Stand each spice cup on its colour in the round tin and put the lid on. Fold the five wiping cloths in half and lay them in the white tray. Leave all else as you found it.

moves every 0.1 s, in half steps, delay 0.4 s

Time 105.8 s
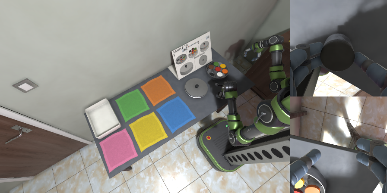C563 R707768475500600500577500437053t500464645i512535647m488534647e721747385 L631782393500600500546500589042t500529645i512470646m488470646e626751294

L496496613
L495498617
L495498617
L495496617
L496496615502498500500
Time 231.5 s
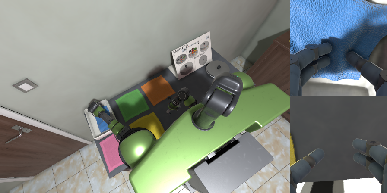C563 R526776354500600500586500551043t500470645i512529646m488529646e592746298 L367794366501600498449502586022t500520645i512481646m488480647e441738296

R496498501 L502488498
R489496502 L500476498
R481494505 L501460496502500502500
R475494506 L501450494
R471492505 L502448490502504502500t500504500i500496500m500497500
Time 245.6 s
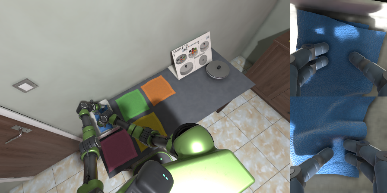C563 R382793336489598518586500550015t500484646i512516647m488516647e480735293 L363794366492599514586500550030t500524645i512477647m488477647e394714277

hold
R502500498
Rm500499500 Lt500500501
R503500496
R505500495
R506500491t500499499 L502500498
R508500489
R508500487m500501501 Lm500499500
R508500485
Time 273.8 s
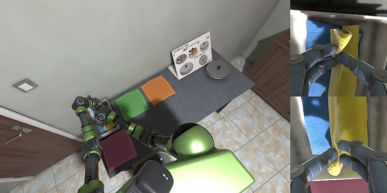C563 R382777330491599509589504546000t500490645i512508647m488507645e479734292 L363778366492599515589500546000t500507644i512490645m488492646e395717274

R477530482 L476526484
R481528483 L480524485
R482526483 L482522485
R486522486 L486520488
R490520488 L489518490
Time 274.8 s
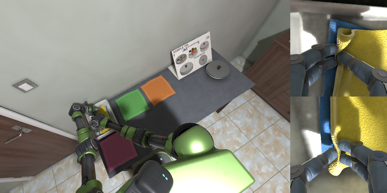C563 R371789323495599511589500546000t500490645i512508647m488507645e470728291 L352790360492598515589500546000t500507644i512490645m488492646e389714274

hold
R503500496t500515492i500486493m500490495 L502498498t500488494i500509496m500512495
R501500496t500504497i500497497m500499499 Lt500498498i500501499m500502498
R499500494t500492500i500509499m500510501 L499496496t500510501i500492501m500491500
R497502493t500488501i500513500m500513501 L499496496t500515502i500489501m500487501
R497500493t500487501i500514500m500513501 L497496493t500515502i500490501m500487501
R497498495t500493501i500508501m500507501 L497496493t500508501m500493501
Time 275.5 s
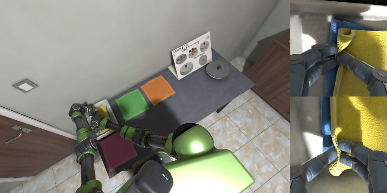C563 R371790323494599511589500546000t500490645i512508647m488507645e469728291 L351790360492599515589500546000t500507644i512490645m488492646e388713274

R497494495t500498500i500503500 L497494493t500502500i500498500
R499494496 L499492494
R499492496i500499500 L499490494
R499488496 L499486494m500501500
R499484496 L499484492
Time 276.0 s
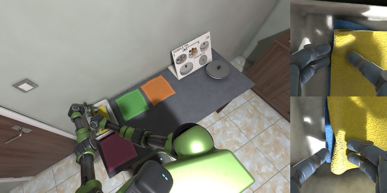C563 R369790322494599511589500546027t500477645i512522647m488521647e468727291 L350790359492598516589500546027t500523645i512479646m488479647e388713273

R497480493 L499480492
R497474493 L499474492
R499468492 L499466492
R503460494 L501460492
R505456495 L505456493
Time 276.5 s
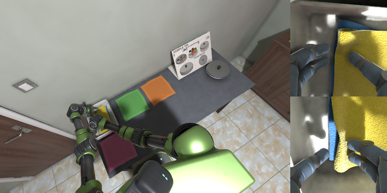C563 R368788321494599511589500546027t500477645i512521647m488522647e468727291 L349788358492598516589500546026t500522645i512479646m488479647e388714272

R507452495 L509452493
R509450495 L511448496
R511452498 L512450498
R512458500 L512458498
R512468500 L510468500
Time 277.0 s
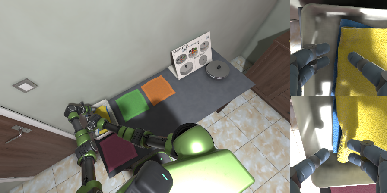C563 R368780320494599511589500546027t500477645i512521647m488522647e468727290 L349781357492598516589500546026t500522645i512479646m488479647e389718270

R510476500 L508476499
hold
R504492501 L504492499
L504496499
hold
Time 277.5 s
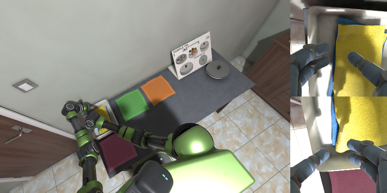C563 R369772319494599511589500546027t500477645i512521647m488522647e469728290 L350772356492598516589500546026t500522645i512479646m488479647e390719269

hold
hold
hold
R504498499 L504498499
R506498501 L506498499
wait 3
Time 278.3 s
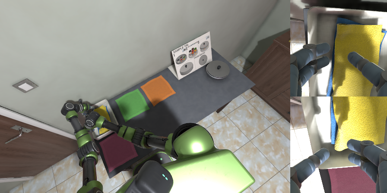C563 R370771319494599511589500546027t500477645i512521647m488522647e469728290 L351771356492598516589500546026t500522645i512479646m488479647e390719269

hold
R513496496500500502500t500492500i500508500m500507499 L504496499t500509500i500491500m500491500
R525494494497500504500 L506496499t500517500i500483500m500482500
R544490489497498506500t500494500m500506500 L512496498t500524500i500476500m500476500
R559490487495496507500 L517496497498498500500t500526500i500473500m500473499
R572488483492496509500 L519496495t500524500i500475500m500475499
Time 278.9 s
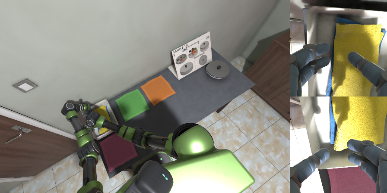C563 R370771320494599511589500546027t500477645i512521647m488522647e469728290 L351771357492598516589500546027t500523645i512479646m488479647e391720269

R578488484492496511500m500501500 L519496495498498500500
R580488482492496511500 L521498493
R580488479492494509500 L522498489498498500500m500497500
R577490472493496507500 L525498484498500502500
R576492466495498505500 L526500476495500503500
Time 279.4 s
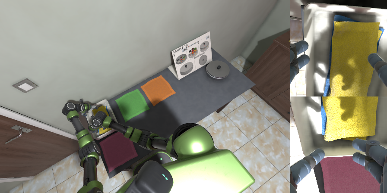C563 R381769317489599507588506548041t500470645i512529647m488528647e478735288 L354770356492599515588500547095t500557646i512444647m488445647e392721269

R571496459 L530502466493502505500
R570498455498498502500 L533502461491502507500
R567500452498498502500 L533504457491502509500
R567500450498500502500 L533504457491502509500
R567500450498500502500 L533504457492502509500
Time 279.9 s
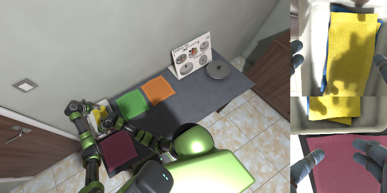C563 R397767312482598502586514550042t500470645i512529647m488529647e494744283 L358770353491599513588502547105t500561646i512440647m488439647e395725266

R567500450 L533504457491502509500
R563500451498500502500 L533508457491502509500
R558504453 L533510461491502509500
R552506454 L534512463491502507500
R546508455498500500500 L534514463489502506500
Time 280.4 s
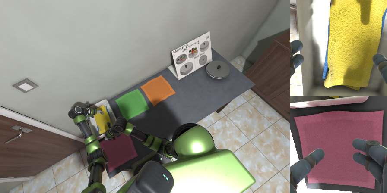C563 R413767300480598501585517550042t500470645i512529647m488529647e511750275 L366772343484599506589511545105t500561646i512440647m488439647e402733259

R540512454496500497500 L536518465489502506500
R538514453 L538520466489502506500
R536516453496498497500 L538522468489502506500
R536514455496498497500 L538520468489502506500
R534514455 L538522468489502506500
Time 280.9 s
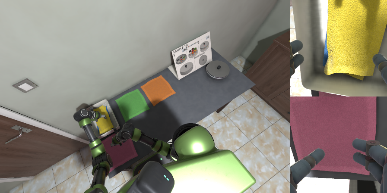C563 R423768290480598500585517550042t500470645i512529647m488529647e523751269 L372774335479598499588519542105t500561646i512440647m488439647e408738254

R533514457496500497500 L535520469489502504500
R528512462 L531518473491502505500
R523510469496500499500 L524514479493500503500
L514518486496500501500
L507520495
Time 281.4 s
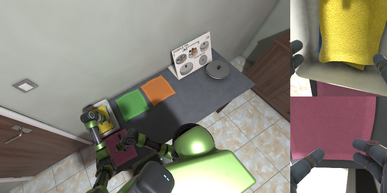C563 R431772280482598497585517550042t500470645i512529647m488529647e533751266 L380779328475596491588527539105t500561646i512440647m488439647e414742249

R503500496 L502524498
L500526498
L500526498
L500526498
L502520498
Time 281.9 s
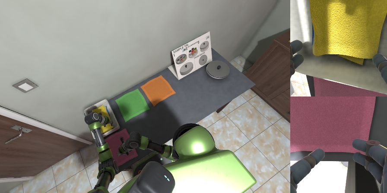C563 R434773277482598496585518550042t500470645i512529647m488529647e537751265 L383784325473596488588529538105t500561646i512440647m488439647e416743247

L502514498
L502510498
L500510498
L500510498
L500508498
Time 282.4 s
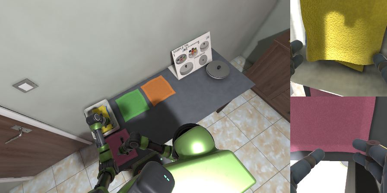C563 R434773276482598496585518550042t500470645i512529647m488529647e537751265 L383789325473596488588529538105t500561646i512440647m488439647e416743247

hold
hold
hold
hold
hold
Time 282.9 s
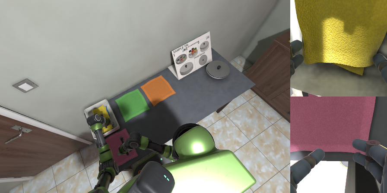C563 R434773277482598496585518550042t500470645i512529647m488529647e537751265 L383791325473596488588529538105t500561646i512440647m488439647e416743246

R500500498 L500500500
R498500498
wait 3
L499500496
L497500493
L497500491
L500498490
L502498488
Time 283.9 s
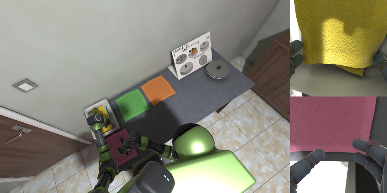C563 R433773276482598496585518550042t500470645i512529647m488529647e537751265 L383791325473596488588529538105t500561646i512440647m488439647e416743246

L504498488
L504500488
L504500486
L504500486
L504498486
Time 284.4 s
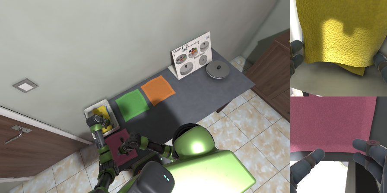C563 R433773276482598496585518550042t500470645i512529647m488529647e537751265 L383791323473596488588529538105t500562646i512440647m488439647e417744245

L504498488
L504498488
hold
hold
hold
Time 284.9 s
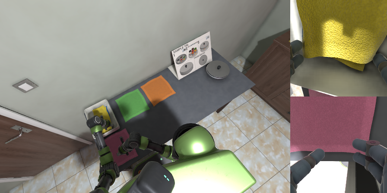C563 R433773276482598496585518550042t500470645i512529647m488529647e537751265 L383791321473596488588529538105t500562646i512440647m488439647e418745242

hold
L502488500t500492500i500508500m500509500
R500500498 L504476503t500488500i500512500m500512500
R497500495 L505460505t500488500i500512500m500512500
R495500493 L508452503t500488500i500512500m500512500
R491500491 L508452501503498496500t500488500i500512500m500512500
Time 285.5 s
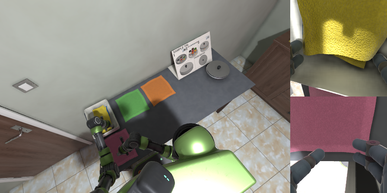C563 R433773276482598496585518550042t500470645i512529647m488529647e537751265 L384791320473596488588529538105t500561646i512440647m488439647e418745242

R490500488500500498500 L511456498505496493500t500488500i500512500m500512500
R488502486 L511460492508494489500t500488500i500512500m500512500
R486502484501500496500 L514464488510492485500t500499500i500501500m500501500
R484504483501498496500 L514466486511492484500t500494499i500505499m500505499
R483504481501498496500 L515470484511492484500t500496500i500504500m500503500
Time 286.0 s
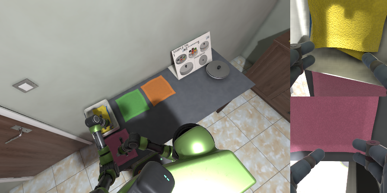C563 R432773276482598496585518550042t500470645i512529647m488529647e536751265 L385783321474596489588528539067t500542646i512458647m488459647e418745243

R483504481501500496500 L520476479510494485500t500495500i500505500m500505500
R482504483501500496500 L523482473510494485500t500497500i500504500m500504500
R482506483501500496500 L526490466508494485500t500493498i500505499m500506499
R482506483501500496500 L529498458505496485500t500499500i500502500m500502500
R482506483501500494500 L531504456504496486500t500495500i500504500m500503500
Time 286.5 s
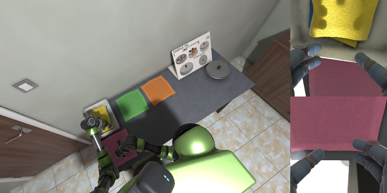C563 R428774272486599496585515550042t500470645i512529647m488529647e531751267 L388775318486599496588514546047t500532645i512468647m488468646e417746239

R484506485499500494500 L532508454502496488500t500502501i500499501m500499501
R484504485 L534510455504496488500
R484506485499500496500 L531510456504498488500
R486504488 L528508462504498488500
R489504490501500496500 L523506469
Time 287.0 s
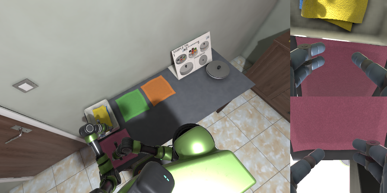C563 R425776269489599496586511550042t500470645i512529647m488529647e527751267 L394775311496600500587503549038t500527645i512473646m488472646e420748232

R495502495 L515504480501500494500
hold
hold
hold
R500508498 L500508500498500502500
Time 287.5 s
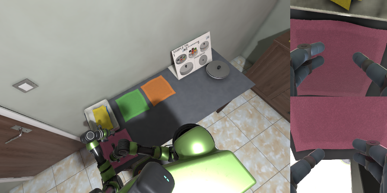C563 R422777266492600496586509550042t500470645i512529647m488529647e523751268 L400777303503600503586496550042t500530645i512471647m488471647e424750223

R500518498502500498500 L500518500
R502528500503500494500 L502528502497500504500
R502532500503500494500 L503532505
R502534500503500494500 L503534505499500504500
R502536500505500495500 L501534504499500504500
R502536500505500495500 L501536504499500506500
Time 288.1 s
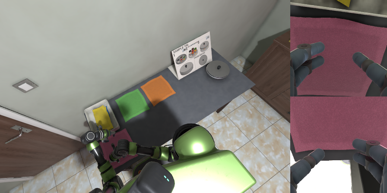C563 R421779266493600496586508550042t500470645i512529647m488529647e522751268 L400779302504600502586496550042t500530645i512471647m488471647e425750222

R502534500505500495500 L501534504
R502530500503500494500 L502530502497500504500
R502526500 L502526500
R500522500 L502522500
R500520500 L502520500
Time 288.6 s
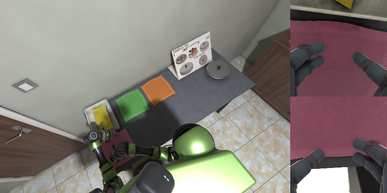C563 R422786267498600499586503550042t500470645i512529647m488529647e522751268 L400786303501600501586498550042t500530645i512471647m488471647e426751221

R502520500 L502520498
R502520498 L502520498500500502500
R502518498 L502516498
R500514498 L500512500
R502510500 L500510498
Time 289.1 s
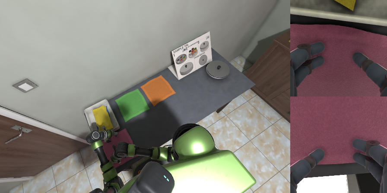C563 R421792267500600500586500550042t500470645i512529647m488529647e521751268 L400792304500600500586500550042t500530645i512471647m488471647e426751221

R502508500 L500508498
R502506500 L502506498
R502506498 L502504498
hold
Ri500501500
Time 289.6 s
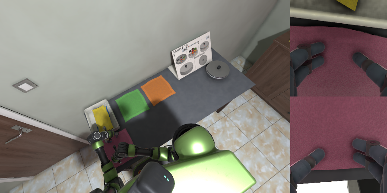C563 R421796267500600500586500550042t500470645i512529647m488529647e522751268 L400796304499600499586501550042t500530645i512471647m488471647e427751220

hold
Li500500499
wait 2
Rt500504500i500496500m500495500 Lt500495500i500504500m500505500
hold
Rt500505500i500496500 Lt500495500m500505500
Rt500505500i500495500m500495500 Lt500495500i500504500m500506499
Rt500505500m500495500 L502502500t500495500i500504500
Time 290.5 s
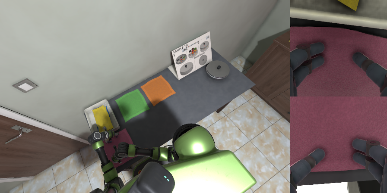C563 R422796267500600500586500550041t500470645i512529646m488529646e522751268 L400796304499600499586501550042t500530645i512471646m488471647e427751220

Rt500505500i500495500m500494500 Lt500495500i500504500m500506499
Rt500505500i500495500 Lt500495500i500505500
R500504498500502500500t500505500i500495500m500499500 Lt500495500m500505500
Rt500506500i500494500m500499499 Lt500494500i500505500m500505500
R500504498500500500500t500506499i500494499 Lt500494500i500505500m500505500
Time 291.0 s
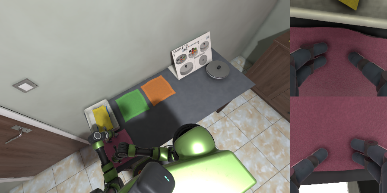C563 R422796267500600500586499550034t500476646i512526647m488528647e522751268 L400796304499600499586501550030t500522646i512476646m488475647e427751220

Rt500506499i500493499 Lt500494500i500506500m500506500
Rt500506500i500498499m500499500 Lt500493499m500506499
Rt500505500 Lt500493499i500507499m500504499
Rt500506500 Lt500493499i500507499m500502499
Rt500503499 Lt500494500
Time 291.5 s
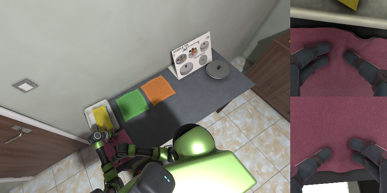C563 R422796267501600501587499550028t500481646i512524647m488528647e522751268 L400796304499600499586501550021t500516646i512479647m488477647e427751220

Rt500506498i500495499m500495499 Lt500495500i500506500
Rt500509496i500492498m500492498 Lt500494500i500506500
Ri500491498 Lt500494499i500502499m500501500
Lt500498499i500504498
Rt500503499m500495499 Lt500495497i500508497m500505499
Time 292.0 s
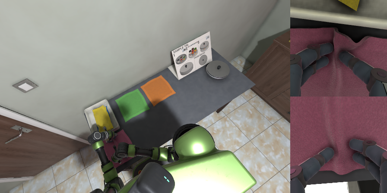C563 R421796267501600500586499550024t500485646i512524647m488529647e522751268 L400796304499600499586501550011t500508646i512483647m488478647e427751220

Ri500495499 Lt500493496i500510497m500508498
Rt500502500m500496500 Lt500492496i500511497
Ri500495499
Rt500502500m500496500
Rt500502499i500495499
Ri500495499
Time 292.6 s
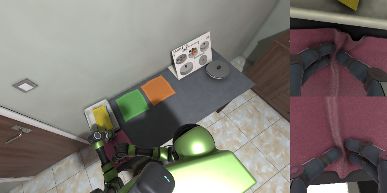C563 R422796267501600501586499550011t500493643i512519646m488523645e522751268 L400796304499600499586501550005t500504645i512485647m488479647e427751220

Rt500502499m500495499
hold
Rt500502500
hold
hold
Rt500502499i500496499m500495499
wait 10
Rt500507497i500493498m500492498 Lt500489494i500512495m500509497
R500500498t500512494i500488496m500487496 L502500498t500484491i500517493m500514495
R500492498500500502500 L502492498
R500482498497500504500t500511494i500488496m500488496 L502482498503500496500t500484491
R502472498497500506500i500488496 L500472500
R502468498497500506500 L500468500503500496500
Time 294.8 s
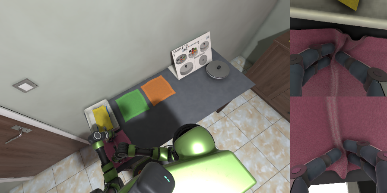C563 R422796267501600501586499550005t500496642i512515645m488520646e522751268 L400796304499600499586501550003t500503644i512486647m488481646e427751220

R504466499497500506500t500512494 L500466500503500496500
R504466499497500506500m500489496 L502464498503500494500
R504460499497500508500 L504458499505502495500
R506454499499500508500i500487495 L504452501507500495500
R508446499498500510500 L506446501507500495500
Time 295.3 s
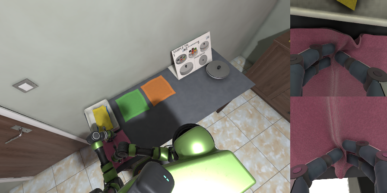C563 R422793267498600499586502550001t500497642i512514645m488517645e523751268 L400793304501600500586499550001t500503644i512487646m488483645e426751220

R510442500500500510500 L508442499509500493500
R510440502500502510500 L510440500509500493500
R510440502500502510500 L510440500509500493500
R512438502501502508500 L510438502511500496500
R514436504503502509500 L512436504511500498500
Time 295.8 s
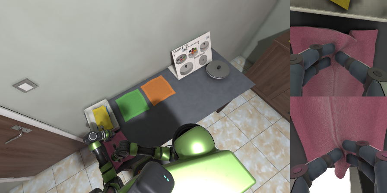C563 R422784267493600498586507550001t500497642i512514645m488517645e525751268 L401784304504600504586494550001t500503644i512487646m488483645e426751221

R517436507507502509500 L515436506510500500500
R519434507509502509500 L519434509512500500500
R519434507509502509500 L521434509512498502500
R519434509509502509500 L520434511512498502500
R515438519509502508500 L517438519512500504500
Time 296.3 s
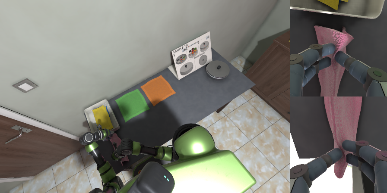C563 R424770268485599498586514549001t500497642i512514645m488517645e527751268 L403770305508599512586487549001t500503644i512487646m488483645e425750222

R508444528507502507500 L509444530512500504500
R492458547508502503500 L494458548507500505500
R480476564506502501500 L481474566503500505500
R469486576 L473486579501502504500
R467492580504502499500 L469492582501502506500
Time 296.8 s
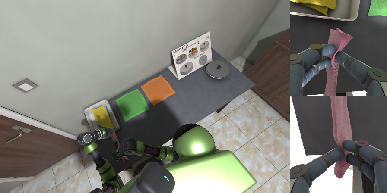C563 R428755271478597505586517549001t500497642i512514645m488517645e527751268 L407755308506598521586484549001t500503644i512487646m488483645e424750225

R467492580504502499500 L469492582
R469492578504502499500 L471492580501500506500
R467492578504502499500 L471490580501500506500
R467492578504502499500 L469492580501500508500
R465494577 L467494580
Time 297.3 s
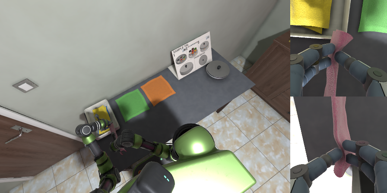C563 R423751284477597508586516548001t500497642i512514645m488517645e518751270 L403751321503597523587486548001t500503644i512487646m488483645e418747237

R465496577504502499500 L467496578501502506500
R464496575 L468496576
R464498573502502498500 L466496573501502504500
R464498571502502498500 L466496573499500504500
R464498571502502498500 L466496573499500504500
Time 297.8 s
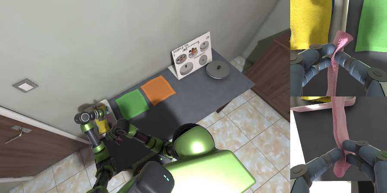C563 R416749302479597511587514547001t500497642i512514646m488517645e507749276 L396749339499597523587490548001t500502644i512487646m488483645e413741251

R462498571502502498500 L466498573
R464498571503502496500 L464498573499502504500
R465498569 L466498570
R467498564 L469496564
R474498550502500498500 L476496551502500502500
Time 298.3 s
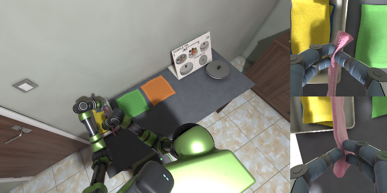C563 R407749320481597513588511546001t500497642i512514646m488517645e495744286 L387749358497598522588492547000t500502644i512487646m488483645e406729266

R482498536 L482496536
R491498517 L491498519502500502500
hold
L502498500500500502500
hold
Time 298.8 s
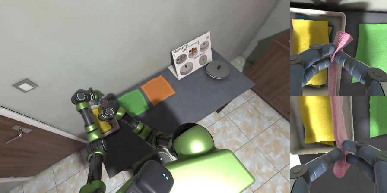C563 R400749333483598514588509546001t500497642i512514646m488517645e488740292 L381749371496598521589494546000t500502644i512487646m488483645e402720275

hold
hold
hold
hold
hold
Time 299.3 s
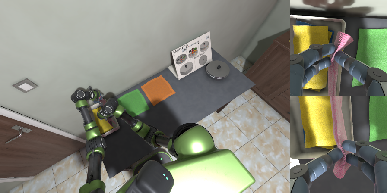C563 R399749335483597514588509546001t500497642i512514646m488517645e487739293 L379749373495598521589495546000t500502644i512487646m488483645e401718277

hold
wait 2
R498508502498500498500 L498508500
R495520503497500495500 L495520503498500502500
R493534505495500495500 L493536505495500503500
R495546505493500495500 L495546505493500503500
